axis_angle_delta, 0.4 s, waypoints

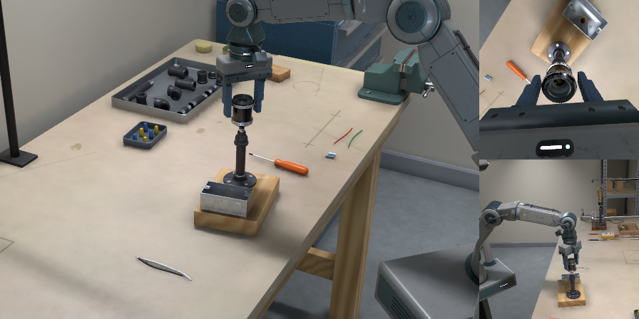R 554 361 218, -1 0 -100, -10 99 1, 60. Camera -860 886 920, 82 -30 -48, -33 -94 3

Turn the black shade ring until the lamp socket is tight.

position: 0.0 0.0 0.0; rotation: 0.00 0.00 1.00 12.2
